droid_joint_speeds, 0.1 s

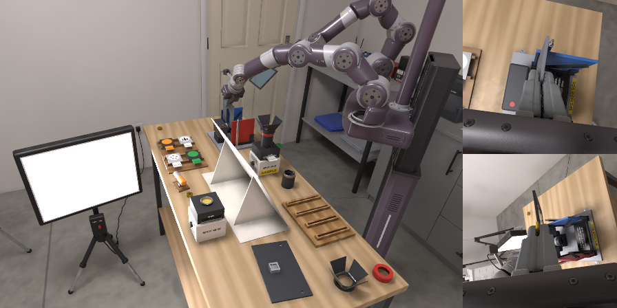R joints -21 -19 58 94 -109 17 2, 521 -79 379, 81 1 -58, -50 -50 -71, 3. L joints -2 49 33 41 40 36 110, 682 81 208, 42 -39 -82, -69 -72 0, 7. Torso joints 815. Base. Camera 97 1398 810, 33 -78 -53, -91 -41 4

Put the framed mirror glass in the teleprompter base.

[0.00, -0.01, 0.00, 0.00, 0.00, 0.00, 0.00, 1.00, 0.00, 0.30, 0.03, -0.16, 0.17, -0.13, -0.21, 1.00, 0.000, 0.000, 0.000, 0.00]
